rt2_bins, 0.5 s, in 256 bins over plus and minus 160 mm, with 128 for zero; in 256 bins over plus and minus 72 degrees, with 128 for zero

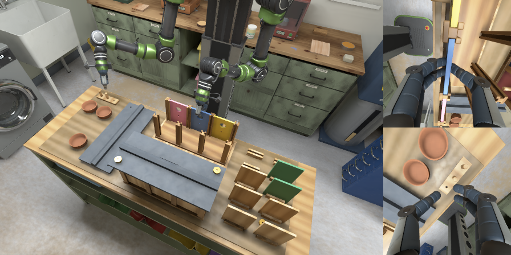R 406 -499 145, 11 -9 -99, -74 -68 -2, 24, tips 0 -21 145, 12 20 147, -12 20 147. L 391 68 171, 0 0 -100, 100 0 0, 2, tips 0 11 144, 12 -8 145, -12 -8 145. Base. Camera 1062 286 936, -58 -23 -78, -41 91 4

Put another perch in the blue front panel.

0 125 114 90 136 136 111 206 128 128 128 128 128 128 128 128 128 128 128 128 128 128 128 255 128 128 128 128 128 128 128 128 128 128 128 128
